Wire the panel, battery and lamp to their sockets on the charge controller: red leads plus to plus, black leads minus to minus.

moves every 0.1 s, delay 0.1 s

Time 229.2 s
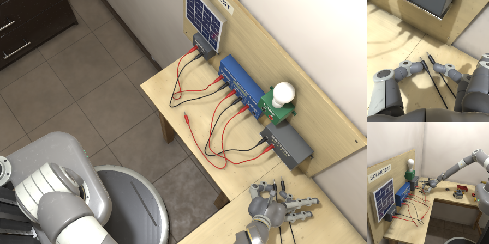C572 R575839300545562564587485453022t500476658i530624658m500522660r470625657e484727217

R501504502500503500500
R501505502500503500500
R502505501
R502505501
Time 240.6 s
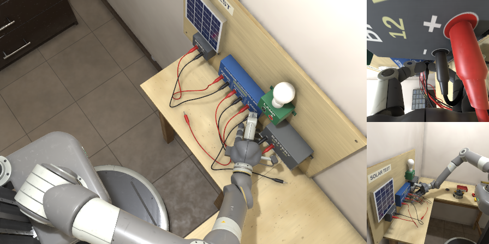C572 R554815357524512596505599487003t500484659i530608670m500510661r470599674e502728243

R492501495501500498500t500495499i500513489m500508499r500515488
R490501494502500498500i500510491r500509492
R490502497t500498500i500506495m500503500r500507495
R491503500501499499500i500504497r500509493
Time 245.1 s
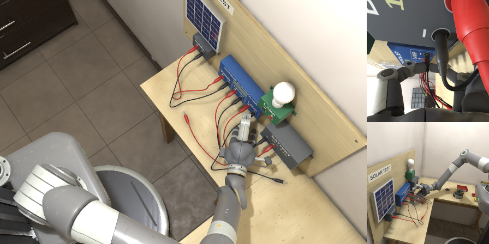C572 R549816356524508597508599489005t500484657i530609669m500512658r470611668e501731240

Rt500512494i500498501m500482490r500504497
hold
Rt500513493i500498501m500481489r500502499
hold
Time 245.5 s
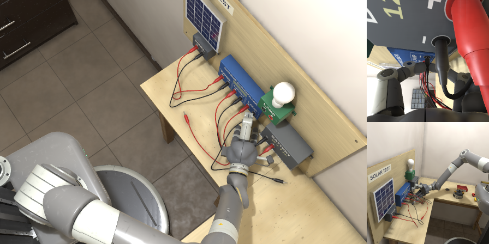C572 R551816357524508597508599489005t500484657i530606670m500512658r470612667e502731241

R503501505499500500500i500499501m500480489
R502501502496502497500t500510495i500504498m500486492
R500500500493505494500t500502499i500513492m500497499r500503498
R500500499490506493500t500497501i500517488m500505502r500511491e493488490
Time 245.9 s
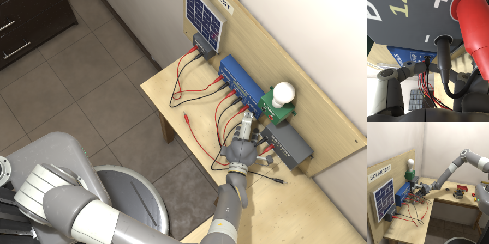C572 R551816357527511596511598485005t500484657i530609669m500512658r470612667e501730241

R500500499488506492500t500496501i500514489m500506502
R498501499487507491500t500496501i500509492m500506502r500513489
R495502497486507491500i500506494m500503501r500515487
R493502496487506491500t500499500m500501500r500514488
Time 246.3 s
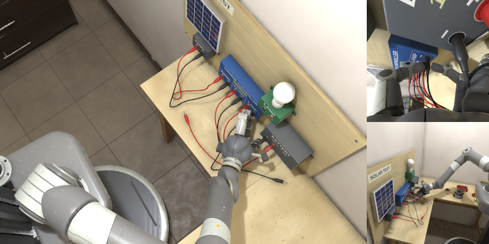C572 R551816357538523589520593468014t500481658i530626656m500518660r470614666e498725237

R493502496487506491500r500515486
R496503497488507492500e503478514
R498502498490506494500r500510490e504480518
R499502498493504497500m500499500r500509491
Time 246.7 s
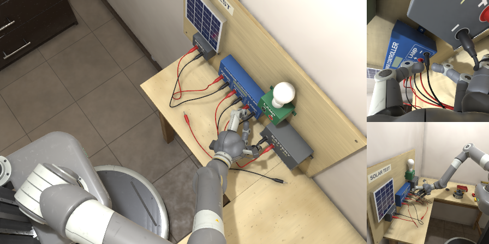C572 R549816355549533580527582450015t500480658i530626656m500518660r470623658e498717239

hold
Rr500506494
Rr500503497
Rt500504500i500500499m500496500r500502499
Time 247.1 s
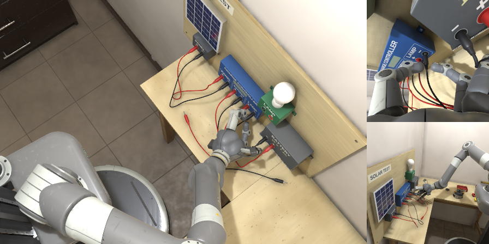C572 R549816355552536578526580446014t500480658i530626656m500517660r470627654e499713243

Rt500505500i500499500m500495500r500499501
Rm500495500r500498502
Rt500499500i500502498m500495500
Rm500495500
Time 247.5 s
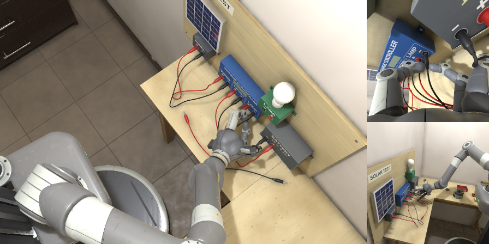C572 R548816355552536578526580446007t500482658i530620661m500512660r470625656e499713243

Rm500495500
Rm500495500
Rt500503499m500498498r500499501
Rt500504499i500501499m500497498r500495504
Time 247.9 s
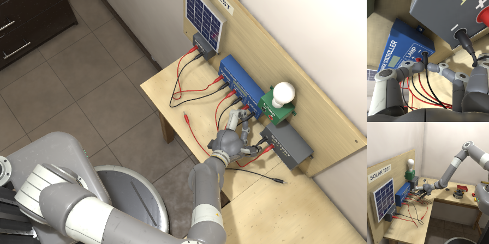C572 R548817355552536578526580446005t500480658i530621661m500508661r470625657e499713243

Ri500499501r500494505
Ri500498502r500494505
Rr500495504
Ri500498501r500494505
